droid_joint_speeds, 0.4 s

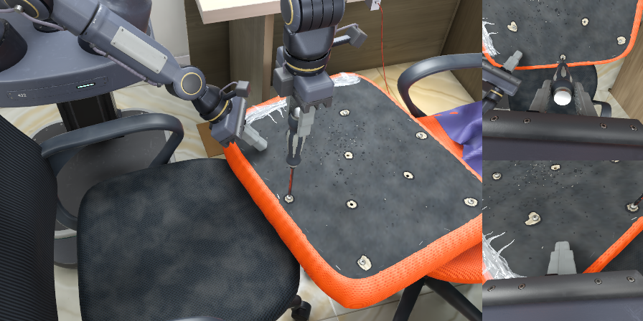R joints -51 88 8 64 110 -6 47, 390 410 654, 25 64 -73, 93 -37 0, 0. L joints 37 38 34 64 -40 82 -87, 536 431 865, 0 0 -100, 99 11 0, 35. Torso joints 373. Camera 1095 192 1470, -63 16 -76, 24 97 0

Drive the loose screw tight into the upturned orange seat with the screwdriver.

[0.00, 0.00, 0.00, 0.00, 0.00, 0.00, 0.00, 1.00, 0.07, 0.03, 0.18, -0.03, -0.11, 0.09, -1.34, 0.77, 0.000]
